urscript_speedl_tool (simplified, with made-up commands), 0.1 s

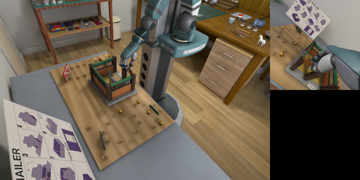R -5 503 670, 1 100 -2, -82 0 -57, 0, tips 15 40 124, 24 55 126, 6 56 125. Base. Camera 653, 4 70 71, 100 -6 0

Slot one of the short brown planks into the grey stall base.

speedl(in_tool([0.001, -0.001, 0.065, 0.00, 0.00, 0.00]), a=5)
rq_move(255)
set_thumb([0.000, 0.000, 0.000])
set_index([0.000, 0.000, 0.000])
set_middle([0.000, 0.000, 0.000])
set_base([0.000, 0.000, 0.00])
